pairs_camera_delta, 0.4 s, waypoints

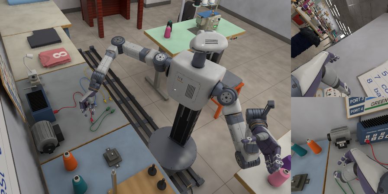R -336 98 1180, 26 97 3, -96 26 -10, 12, tips 16 28 125, 15 67 126, 6 43 74, -10 40 66, -21 39 59. L 390 193 676, -77 30 -56, -61 -60 52, 96, tips 15 12 123, 21 -106 124, 4 -106 125, -13 -107 122, -28 -104 102. Base. Camera 1851, 8 -70 -71

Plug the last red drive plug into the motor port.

R: position x=-2 y=-8 z=+53 rotation rx=+0.2 ry=-16.4 rz=-2.5 grip=-1 thumb thumb_x=+0 thumb_y=-1 thumb_z=+0 index index_x=+0 index_y=+0 index_z=+0 middle middle_x=+1 middle_y=+0 middle_z=-1 ring ring_x=+0 ring_y=+0 ring_z=+0 little little_x=+0 little_y=+0 little_z=+0 | L: position x=+0 y=+0 z=+0 | base forward=+0 left=+0 turn_left=+0.0
